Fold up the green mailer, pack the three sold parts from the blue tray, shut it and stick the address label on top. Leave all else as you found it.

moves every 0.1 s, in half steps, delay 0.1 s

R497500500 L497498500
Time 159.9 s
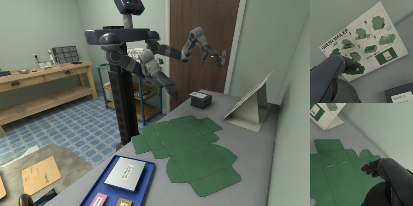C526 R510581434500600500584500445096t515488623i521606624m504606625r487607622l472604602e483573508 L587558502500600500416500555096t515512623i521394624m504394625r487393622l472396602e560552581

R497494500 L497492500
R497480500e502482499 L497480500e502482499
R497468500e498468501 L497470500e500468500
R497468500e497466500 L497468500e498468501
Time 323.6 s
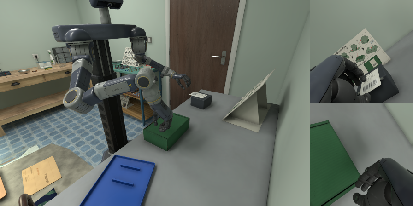C526 R497596388468593517593534487010t515535624i521559625m504560625r487560622l473562609e415561387 L554603523545576453447565555023t514472624i521434625m504434625r488433621l473431609e456554598

L516536498487500487500
L508526494493498491500
L500512497496498495500
hold
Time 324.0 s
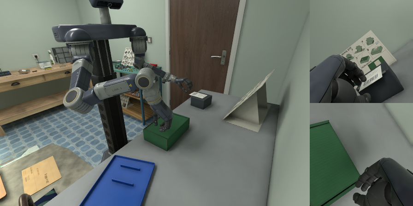C526 R497596388468593517593534487010t515535624i521559625m504560625r487560622l473562609e415561387 L557609523551569448452572549023t514472624i521434625m504434625r488433621l473431609e454565592

hold
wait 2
L499498498
L498498497
hold
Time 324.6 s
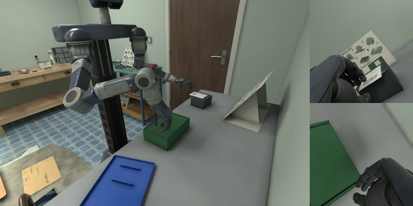C526 R497596388468593517593534487010t515535624i521559625m504560625r487560622l473562609e415561387 L557609523550569448452572549023t514472624i521434625m504434625r488433621l473431609e454565591

hold
L500500500
L510504490
L518510478
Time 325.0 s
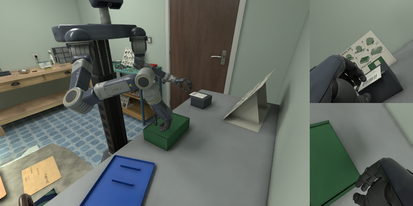C526 R497596388468593517593534487010t515535624i521559625m504560625r487560622l473562609e415561387 L558609521551569448452572549023t514472624i521434625m504434625r488433621l473431609e456566591

L523510474
L521508475
L519506479500500500500
L515502480
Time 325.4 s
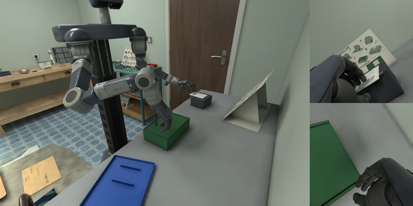C526 R497596388468593517593534487010t515535624i521559625m504560625r487560622l473562609e415561387 L563611516550569448452572550023t514472624i521434625m504434625r488433621l473431609e462569589

L515500483
L514500486
hold
L500498497
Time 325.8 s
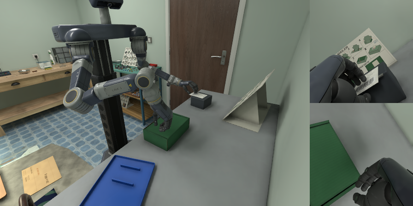C526 R497596388468593517593534487010t515535624i521559625m504560625r487560622l473562609e415561387 L566612513550569448451572550023t514472624i521434625m504434625r488433621l473431609e465571588

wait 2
Lt501495500i500505500m500504500r500503500l500504500
Lt501494500r500504500l500505500
Li500506500m500505500r500504500l500505500
Lt500496500i500506500m500505500r500504500l500505500
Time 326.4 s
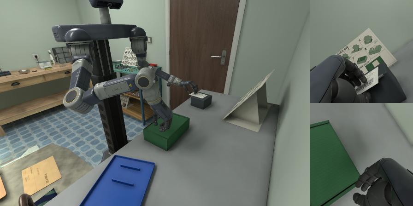C526 R497596388468593517593534487010t515535624i521559625m504560625r487560622l473562609e415561387 L566612513550569448452572549015t515468624i521438626m504437625r488436621l473435609e465571588

Lt500496500i500506500m500505500r500504500l500506500
Lt500496500m500505500r500504500l500506500
Lt500499500i500503499m500501500r500506500l500507500
Lt500494498i500505498m500501499r500507500
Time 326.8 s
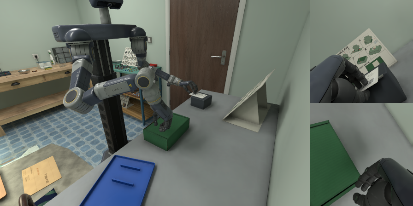C526 R497596388468593517593534487010t515535624i521559625m504560625r487560622l473562609e415561387 L566611513550569448452572549008t515465625i521442626m504441626r488441621l473442610e465571588

Lt501489496i499507497m500503498
Lt501487495i499509497m500504498
Lt501490496r500503499
Lt501493498i500510497m500505498r500504498
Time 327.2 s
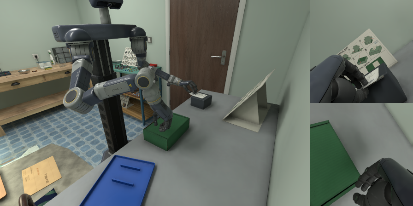C526 R497596388468593517593534487010t515535624i521559625m504560625r487560622l473562609e415561387 L566611513551569448452573549001t515459622i521443626m504442625r488445622l473446610e465571588

hold
Lt501494498
hold
L498502501
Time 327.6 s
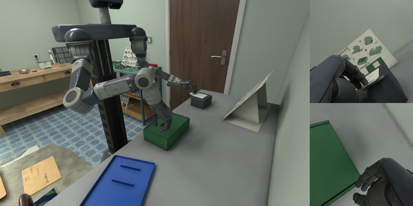C526 R497596388468593517593534487010t515535624i521559625m504560625r487560622l473562609e415561387 L566611512551569448452573549001t515459623i521444626m504443625r487446621l473446610e465571588

L500488500
L502472499
L502462499t501492498i499508497r500501500l500501500
L500456497m500501500
